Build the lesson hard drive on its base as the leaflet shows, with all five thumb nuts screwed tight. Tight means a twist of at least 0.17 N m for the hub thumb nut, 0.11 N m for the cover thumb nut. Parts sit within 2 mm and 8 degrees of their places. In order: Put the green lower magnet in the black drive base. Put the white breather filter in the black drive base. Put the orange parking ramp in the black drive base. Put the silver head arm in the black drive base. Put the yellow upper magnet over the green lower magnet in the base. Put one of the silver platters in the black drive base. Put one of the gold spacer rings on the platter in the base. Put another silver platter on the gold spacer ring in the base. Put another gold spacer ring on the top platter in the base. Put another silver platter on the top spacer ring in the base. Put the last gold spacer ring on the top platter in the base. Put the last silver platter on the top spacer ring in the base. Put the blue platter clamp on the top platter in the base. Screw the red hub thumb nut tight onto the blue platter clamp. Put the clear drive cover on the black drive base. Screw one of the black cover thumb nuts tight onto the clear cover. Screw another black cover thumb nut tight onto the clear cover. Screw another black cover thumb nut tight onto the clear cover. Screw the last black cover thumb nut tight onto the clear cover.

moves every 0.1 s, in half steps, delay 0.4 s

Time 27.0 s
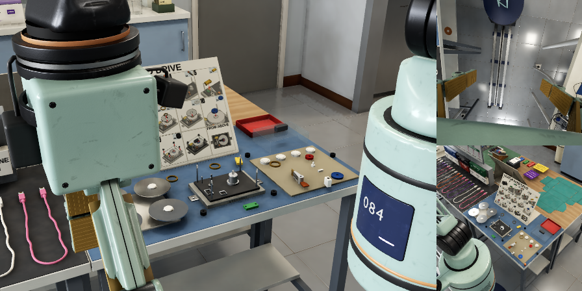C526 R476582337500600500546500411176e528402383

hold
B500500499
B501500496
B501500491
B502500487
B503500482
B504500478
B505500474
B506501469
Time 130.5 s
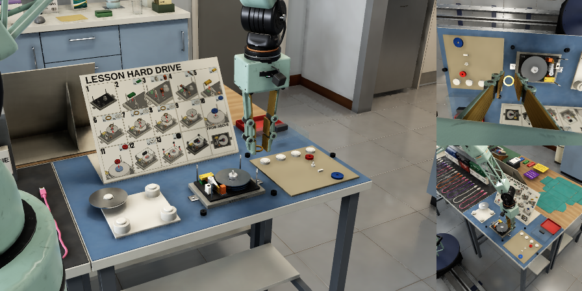C526 R522637535501600502408502461031e491450480

R492532492
R500518500
hold
hold
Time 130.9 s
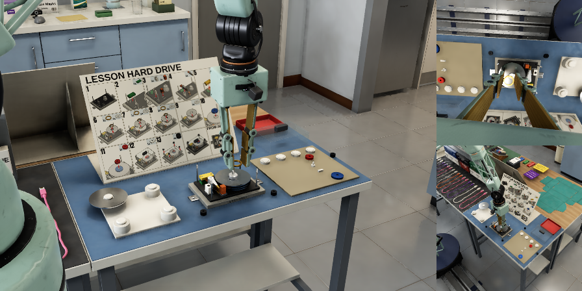C526 R510643523501600501408501461031e489450481

hold
hold
hold
hold
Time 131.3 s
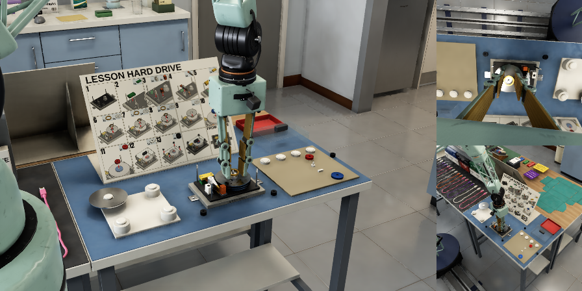C526 R510646523499600500408499461031e489452483

R500504500
R500508500
R500510500
R502510500
R500510500
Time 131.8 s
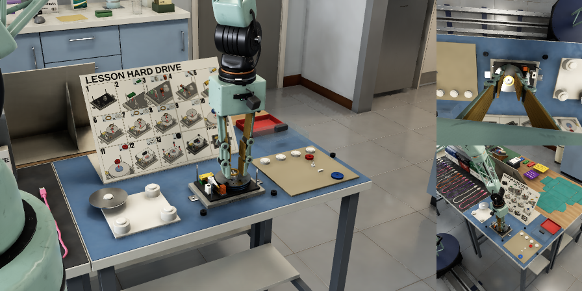C526 R510646523500600500408500461031e489452482

R500512500
hold
hold
hold
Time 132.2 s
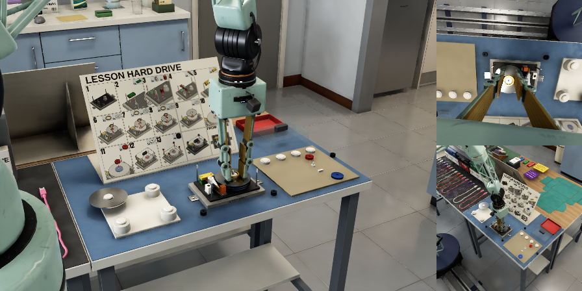C526 R510648523500600500408500461031e490454483

R500500500500500500514
R500500500500500500506
hold
hold
R500494500
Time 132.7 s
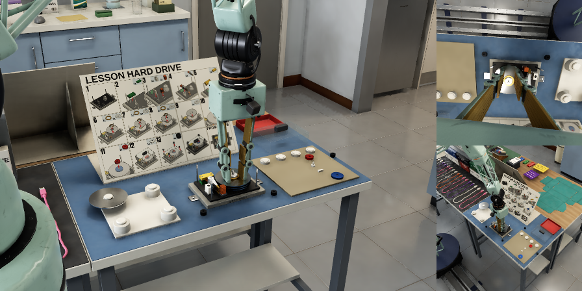C526 R510649523500600500408500461031e490455484

R500478500
R500462500
R500452500
R488456496500504500500
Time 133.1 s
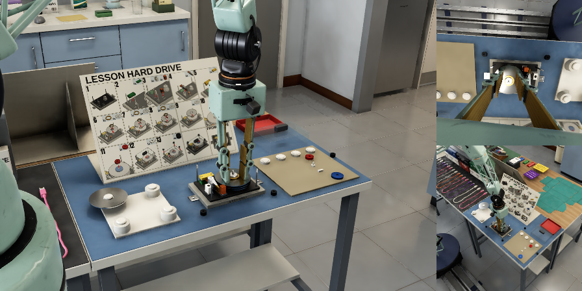C526 R510649523500600500408500461037e490454484

R466466490498508500500
R438478484498512500500
R412488480498516500500
R398494476500518500500
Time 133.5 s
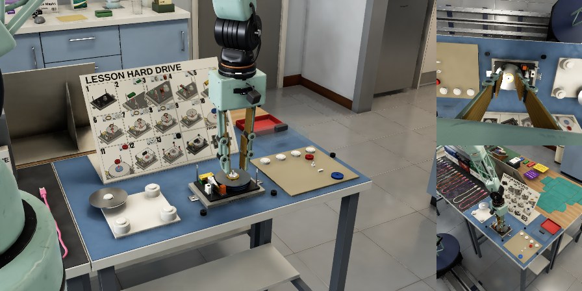C526 R510640523500600501407500462037e488447480

R392498474498520502500
R394500474498520502500
R394500474498520502500
R394500474498518502500
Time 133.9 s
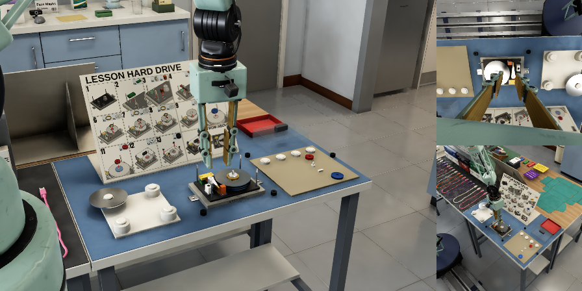C526 R493637518501600501404501472037e477441480

R394500472498520504500
R394502472498520504500
R394502474498520502500
R394506474498520502500
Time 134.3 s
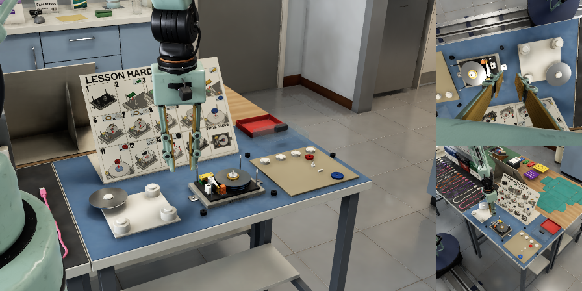C526 R471637512501600501401502486037e462438483

R396512474498520502500
R408518476500516502500
R422526482500514502500
R446530486498510502500
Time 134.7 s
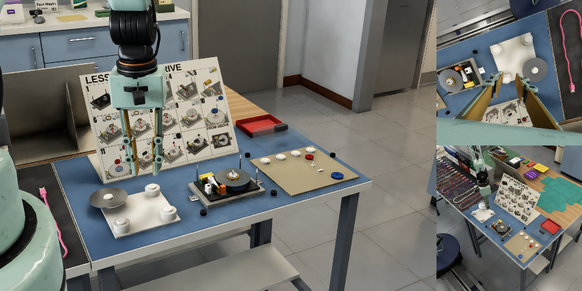C526 R449637507501600500400501501037e445436486

R470530492498506500500
R490520498
R498508500
hold
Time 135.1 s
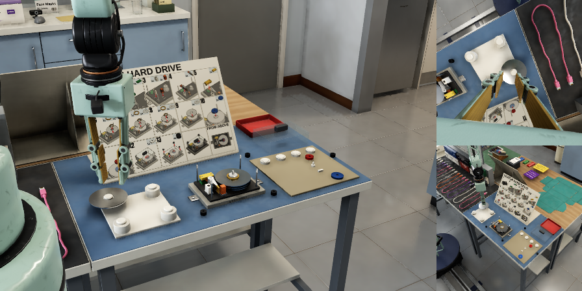C526 R433642502500600501401500512037e432440490

hold
hold
R502500500
hold
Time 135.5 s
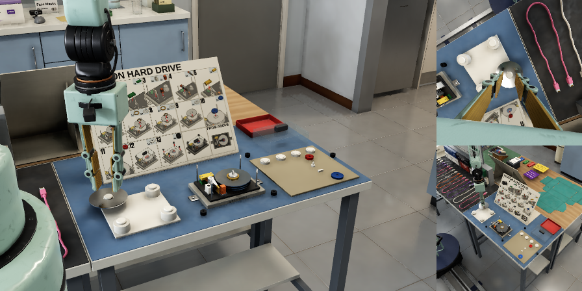C526 R431644502500600500401500513037e431442492

hold
hold
R500506500500500500540
R500510502500500500540
R500514502500500500540
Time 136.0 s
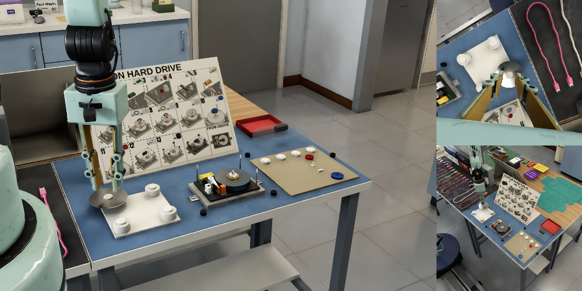C526 R432644502500600500401500513037e431442492

R500514502500500500540
R500516500500500500540
R500516502
R500516502
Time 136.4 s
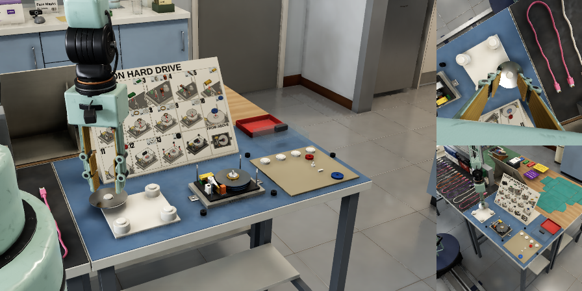C526 R432646502500600500401500513065e431444493

R500518502
R500522500
R500520498
R500512498
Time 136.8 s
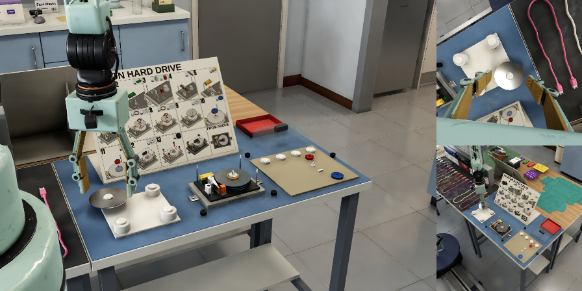C526 R432649502500600500401500513105e431447495

hold
hold
hold
R500500500500500500476
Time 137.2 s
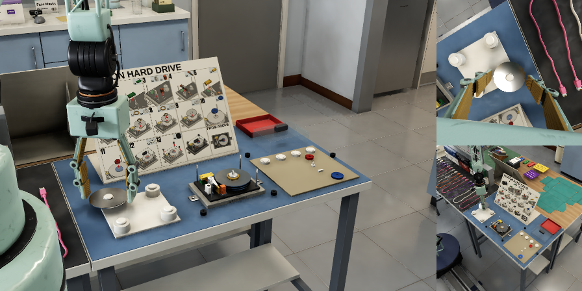C526 R432653502500600500401500513105e431450497

hold
hold
hold
hold
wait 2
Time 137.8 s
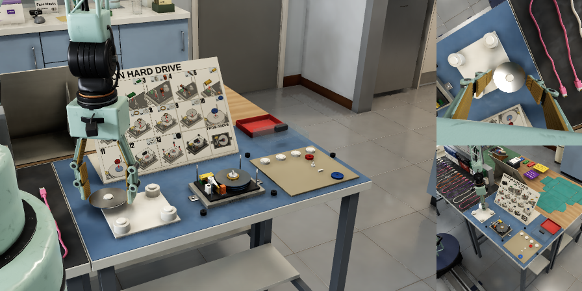C526 R432653502500600500401500513095e431451497

hold
R500484500
R500466500
R502444500
R510432504500504500500
R538434512500510500500
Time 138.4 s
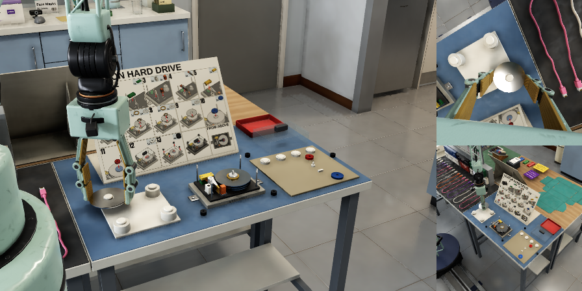C526 R432653502500600500401500513092e431451497

R568446518498518500500
R594466526498524500500
R606478532498528500500
R612488532500528500500
